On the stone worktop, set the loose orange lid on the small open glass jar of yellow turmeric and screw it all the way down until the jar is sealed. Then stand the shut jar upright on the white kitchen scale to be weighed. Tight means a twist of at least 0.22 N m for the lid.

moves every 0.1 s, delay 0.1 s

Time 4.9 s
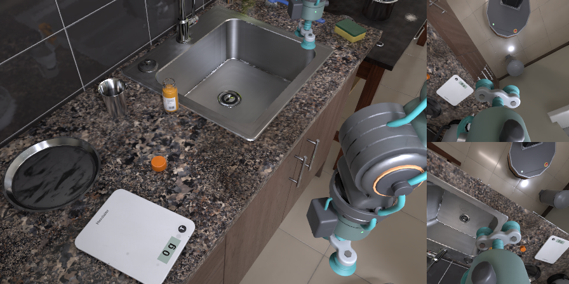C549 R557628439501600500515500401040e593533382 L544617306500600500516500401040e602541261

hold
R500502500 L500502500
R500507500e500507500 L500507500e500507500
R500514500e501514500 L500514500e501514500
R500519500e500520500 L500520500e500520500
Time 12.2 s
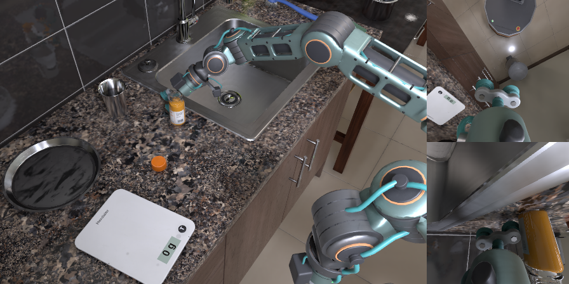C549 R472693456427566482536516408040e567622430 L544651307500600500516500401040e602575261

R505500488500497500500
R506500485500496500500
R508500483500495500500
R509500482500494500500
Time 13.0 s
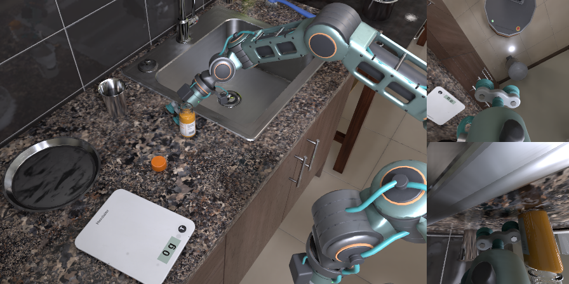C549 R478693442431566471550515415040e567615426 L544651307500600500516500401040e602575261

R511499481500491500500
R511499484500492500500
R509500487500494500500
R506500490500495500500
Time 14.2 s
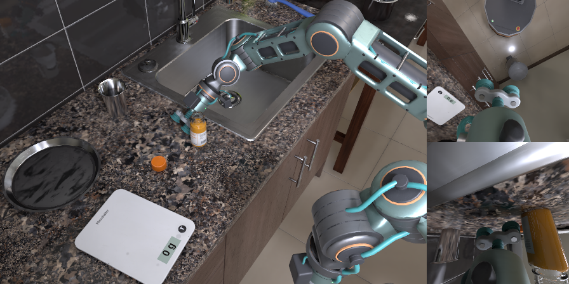C549 R483693434436566461563516424040e567613424 L544651306500600500516500401040e602575261

R493488499504502491500
R490483497505505486500
R487480494507509483500
R486481489508515480500
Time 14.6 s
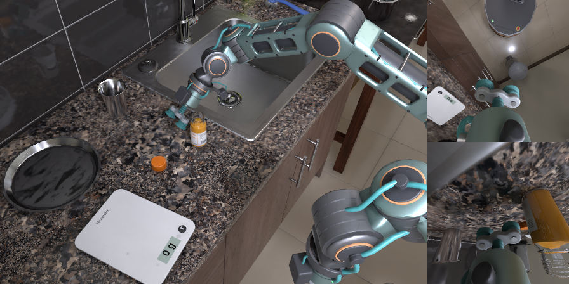C549 R479687433446578468560510421040e566610420 L544651307500600500516500401040e602575261

R488485485507522478500
R491491481505531478500
R494496479504538478500
R497500477502543478500
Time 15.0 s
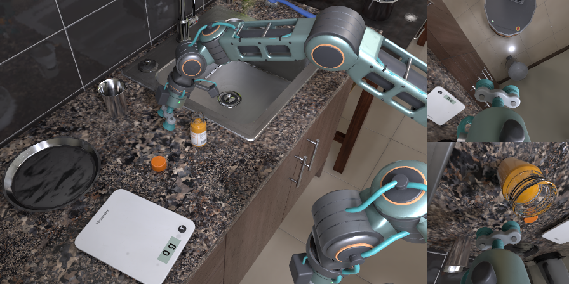C549 R474682427467594492528502404040e562606406 L544651306500600500516500401040e602575261

R500504476499547480500
R502505476497548484500
R503505477495547488500
R504505479495543492500
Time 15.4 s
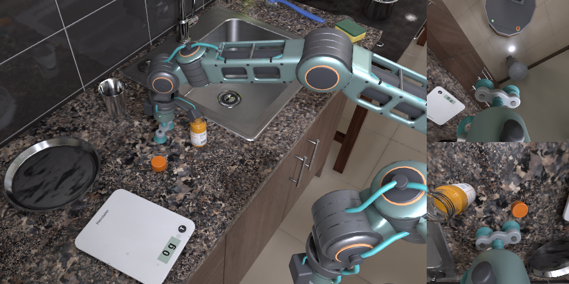C549 R474683416493600503459500409040e557612398 L544651306500600500516500401040e602575261

R504505481497539495500
R502503484498531498500
R501503488499523499500
R501502493500513500500
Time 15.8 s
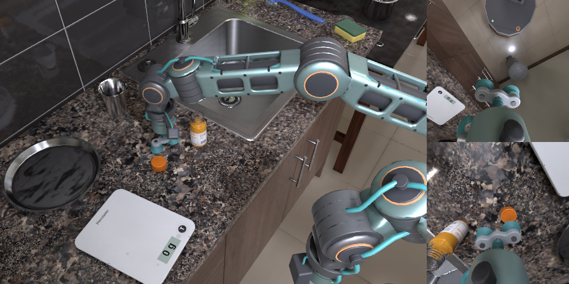C549 R475685409500600500418500443040e555615395 L544651306500600500516500401040e602575261

R500501497500505500500
hold
R500500500500500500500
hold
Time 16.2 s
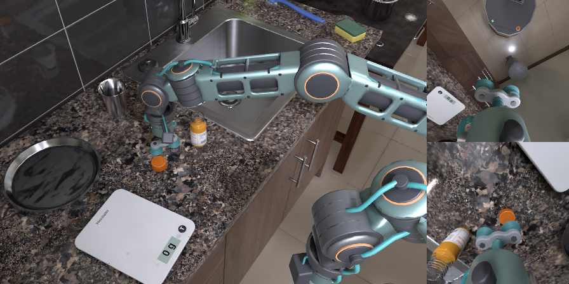C549 R475685407500600500414500450040e555616394 L544651307500600500516500401040e602575261

hold
R501505499
R502511498
R502515498
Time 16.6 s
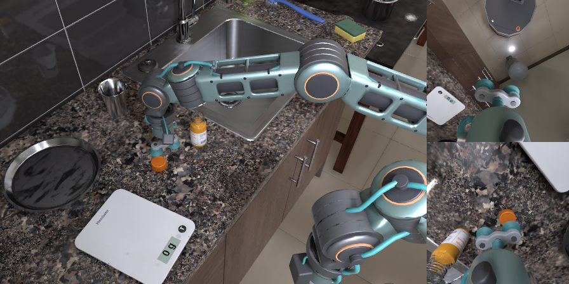C549 R476687407500600500414500450040e555616394 L544651306500600500516500401040e602575261

R501516499
R500514500
R500511500
R500509500
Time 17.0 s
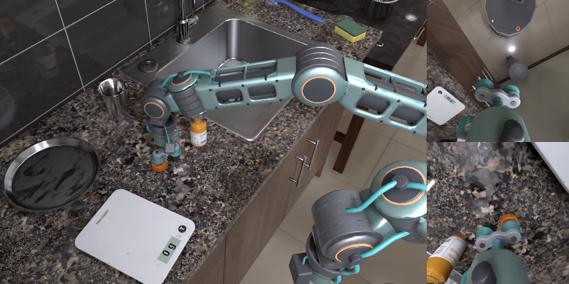C549 R476693407500600500414500450040e554618394 L544651307500600500516500401040e602575261

R500507500
hold
R500501500
R500501500500500500460
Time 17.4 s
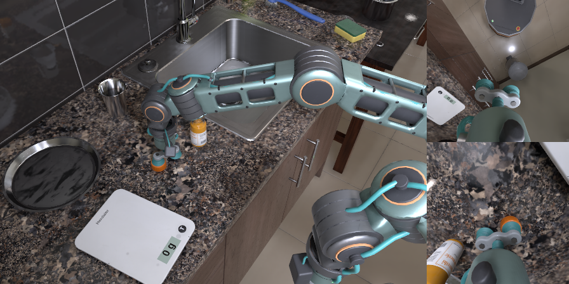C549 R476696407500600500414500450040e554620394 L544651306500600500516500401040e602575261

hold
hold
hold
hold
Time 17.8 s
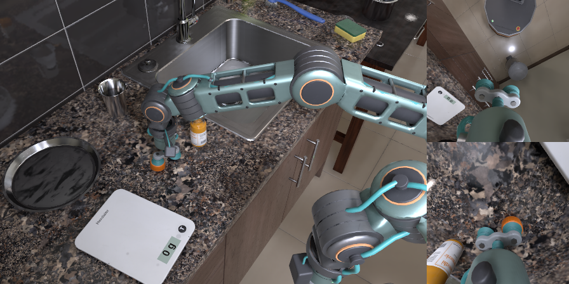C549 R476696407500600500414500450000e554620394 L544651306500600500516500401040e602575261

hold
hold
hold
hold
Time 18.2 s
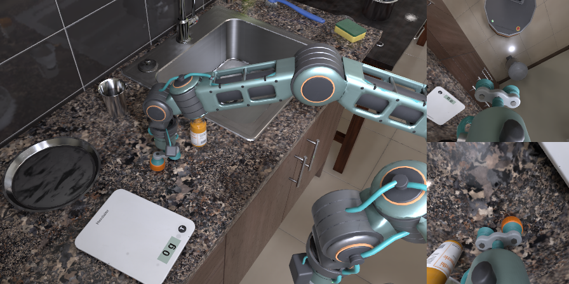C549 R476696407498600498414498450000e554619395 L544651306500600500516500401040e602575261

hold
R502500500
hold
hold
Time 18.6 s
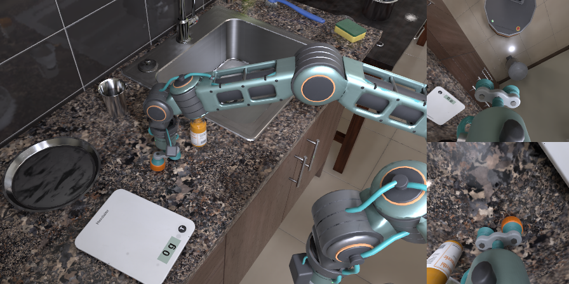C549 R476696407498600498414497450000e554618395 L544651306500600500516500401040e602575261

hold
R501496501502494498500
R502491502502487498500
R502486503502480498500
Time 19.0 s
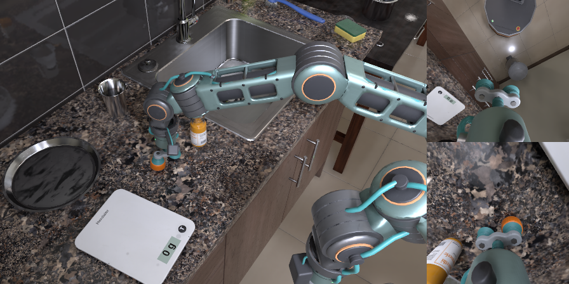C549 R476695407498600498417497444000e554618395 L544651306500600500516500401040e602575261

R501482504503473497500
R501479504503467496500
R500478504503463497500
R500478504503461498500
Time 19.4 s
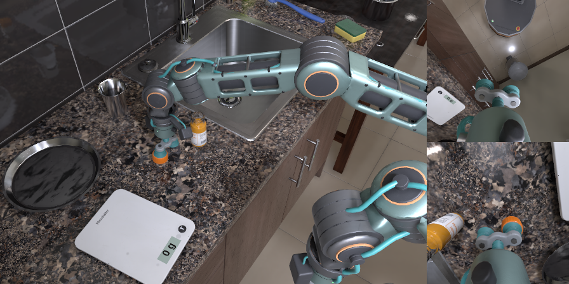C549 R476686408500600498448499414000e555615395 L544651306500600500516500401040e602575261

R500477504503461499500
R501478504502461499500
R501479504502461499500
R502480505503461500500
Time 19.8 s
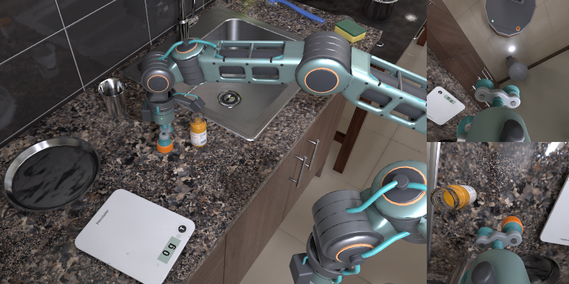C549 R476677410501600498506498400000e556614397 L544651306500600500516500401040e602575261

R503481505503461500500
R504482505502461501500e502498505
R505484506502461501500e504497507
R507486508502462501500e504496507
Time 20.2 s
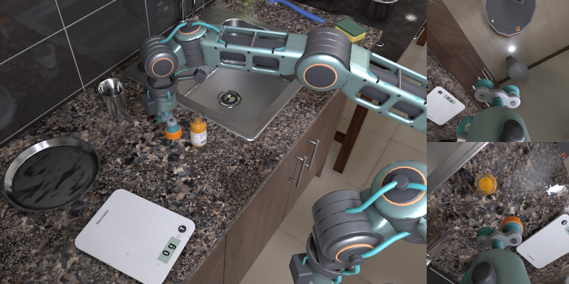C549 R478668412502600499561498421000e557614400 L544651306500600500516500401040e602575261

R508488508502462501500e504496507
R509490509501461502500e504496508
R510492509501461502500e504496508
R512494510500461502500e503498508
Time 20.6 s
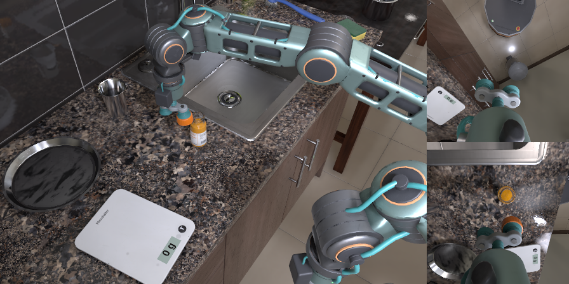C549 R483664416503600500595497469000e558613404 L544651306500600500516500401040e602575261

R513496510500462502500
R511498509500467502500e503496504
R509499508499473502500e503492499
R506500506499480502500e503491497
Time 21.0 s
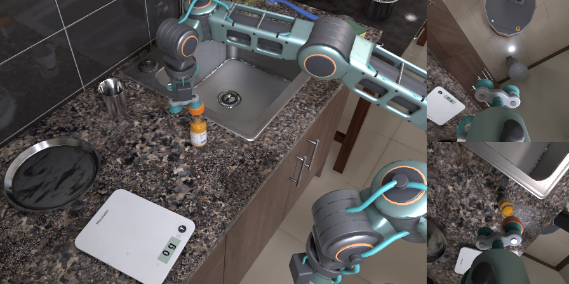C549 R489663420504600502598496521000e559612407 L544651307500600500516500401040e602575261

R504500504499487503500e502493496
R501501502498494504500e501495495
R498502501497498505500
Re501495497
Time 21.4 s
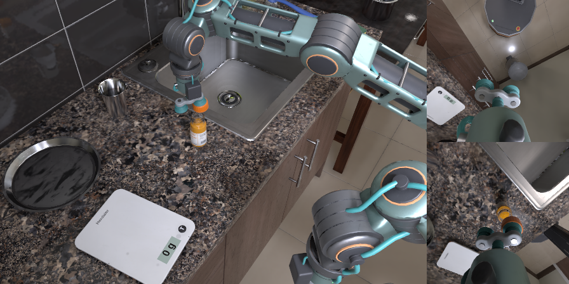C549 R491663421502600501593497538000e560609405 L544651306500600500516500401040e602575261

hold
R498499501499500504500
hold
R498499500498500503500
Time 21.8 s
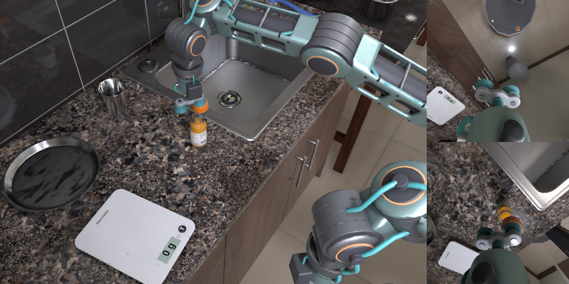C549 R491664421500600501593499538000e560608403 L544651307500600500516500401040e602575261

hold
hold
hold
hold
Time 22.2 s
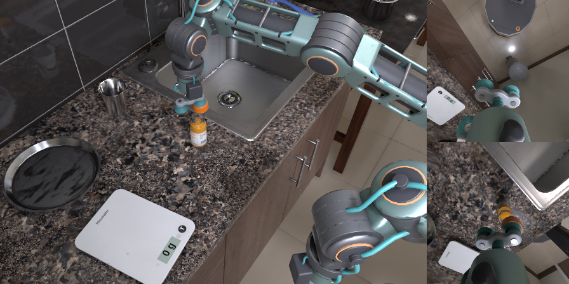C549 R491664421500600500593500538000e560608403 L544651307500600500516500401040e602575261

R497499500
R495498501
hold
hold
